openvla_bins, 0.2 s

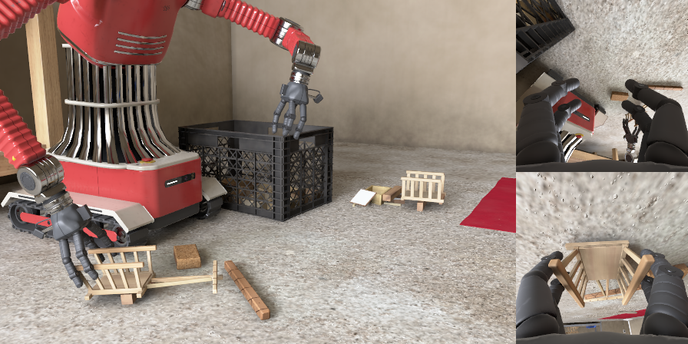R -368 211 1151, 45 87 19, 7 -24 97, 114, tips 18 -65 148, 18 65 148, -18 60 148, -18 -58 148. L 84 -122 1528, -25 96 10, 34 19 -92, 66, tips 18 41 146, 18 -41 146, -18 -41 147, -18 40 146. Camera 511, -1 -98 -20

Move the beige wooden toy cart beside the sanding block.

111 129 121 128 148 132 200 128 128 128 128 128 128 128 128 128 128 128 128 128 128 128 128 128 128 134 128 128 128 128 128 128 128 128 128 128 128 128
